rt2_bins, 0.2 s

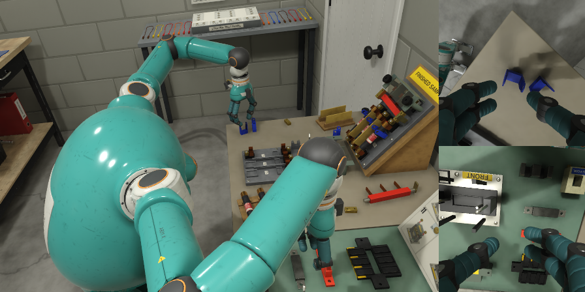R 329 -406 173, -1 0 -100, 13 99 0, 28, tips 0 -23 145, 12 22 147, -12 22 147. L 433 274 70, 0 0 -100, 93 36 0, 34, tips 0 26 146, 12 -25 146, -12 -25 146. Base. Camera 82 -790 772, 18 79 -59, 95 -30 -11

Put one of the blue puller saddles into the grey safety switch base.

0 128 128 128 128 128 128 199 128 128 128 128 128 128 128 128 128 128 128 116 128 128 128 187 128 128 128 128 128 128 128 128 128 128 128 128
